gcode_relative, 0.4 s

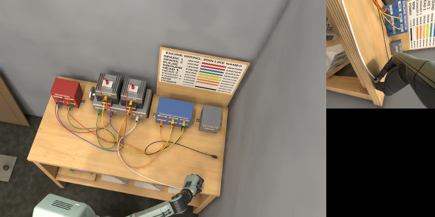R 485 -418 18, 18 -60 -78, 96 26 3, 0, tips 17 38 148, 22 64 149, 8 52 78, -13 50 70. Base. Camera 36 -247 1746, 43 8 -90, 30 -95 6

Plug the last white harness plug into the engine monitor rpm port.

G91 G1 X7.0 Y7.1 Z63.4 A1.1 B-0.7 C10.3 S0.0
M100 (thumb) 0.2 -6.8 4.0
M100 (index) -1.9 6.1 5.5
M100 (middle) 0.0 1.3 -2.6
M100 (ring) 0.0 2.0 -3.0
